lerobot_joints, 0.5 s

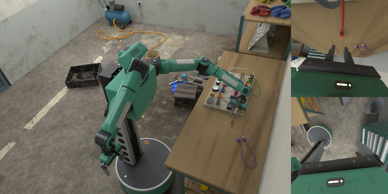R joints 153 -10 102 124 33 64 88, 262 -536 421, 0 0 -100, 0 -100 0, 110. L joints 74 44 -92 56 132 -78 78, 679 314 76, -17 -67 -73, 97 -24 -1, 30. Torso joints 685. Base. Camera 823 -963 1471, -42 60 -68, 87 48 -12
{"right_j1.pos": 152.6, "right_j2.pos": -10.4, "right_j3.pos": 102.2, "right_j4.pos": 123.7, "right_j5.pos": 32.6, "right_j6.pos": 64.2, "right_j7.pos": 88.2, "right_grip.pos": 100, "left_j1.pos": 74.3, "left_j2.pos": 43.7, "left_j3.pos": -92.3, "left_j4.pos": 56.2, "left_j5.pos": 132.2, "left_j6.pos": -78.0, "left_j7.pos": 77.7, "left_grip.pos": 27, "t1.pos": 684.5, "forward.pos": 0.0, "left.pos": 0.0, "turn_left.pos": 0.0}

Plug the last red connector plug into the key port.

{"right_j1.pos": 152.5, "right_j2.pos": -10.3, "right_j3.pos": 102.3, "right_j4.pos": 123.7, "right_j5.pos": 32.6, "right_j6.pos": 64.1, "right_j7.pos": 88.2, "right_grip.pos": 100, "left_j1.pos": 71.9, "left_j2.pos": 42.4, "left_j3.pos": -91.1, "left_j4.pos": 52.5, "left_j5.pos": 134.2, "left_j6.pos": -79.1, "left_j7.pos": 74.4, "left_grip.pos": 27, "t1.pos": 684.8, "forward.pos": 0.0, "left.pos": 0.0, "turn_left.pos": 0.0}
